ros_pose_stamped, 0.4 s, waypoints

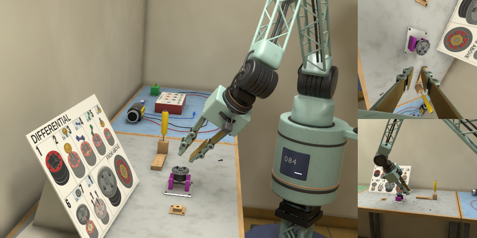R 782 -61 97, 1 -61 -79, 58 -64 50, 29. Base. Camera 1839 758 584, -74 -61 -28, -65 76 7
pose: {position: {x: 0.7818, y: -0.0609, z: 0.0974}, orientation: {x: 0.901, y: 0.292, z: -0.096, w: 0.308}}
gripper: {position: 0.0295}
base: {forward: 0.0000, left: 0.0000, turn_left: 0.000}

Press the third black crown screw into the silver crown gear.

pose: {position: {x: 0.7575, y: -0.0773, z: 0.0931}, orientation: {x: 0.987, y: 0.037, z: -0.038, w: 0.150}}
gripper: {position: 0.0303}
base: {forward: 0.0000, left: 0.0001, turn_left: 0.000}
